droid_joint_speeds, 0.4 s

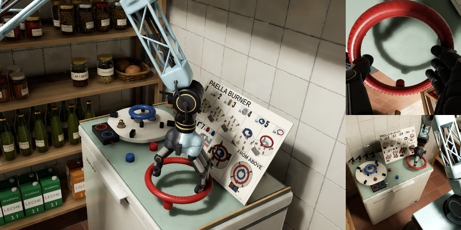R joints 2 48 -22 108 33 32 5, 657 -197 943, -2 2 -100, 63 -78 -3, 127, tips 0 -78 178, 30 65 178, 0 72 178, -30 66 179. Torso joints 651. Base. Camera 119 -906 1623, 51 73 -46, 83 -55 5

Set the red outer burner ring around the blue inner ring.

[-0.01, -0.02, -0.01, 0.00, -0.01, 0.02, 0.01, 0.05, 0.000, 0.028, 0.015, 0.000, -0.024, 0.012, 0.000, -0.004, 0.003, 0.000, -0.019, 0.003, 0.000, 0.000, 0.000, 0.000]
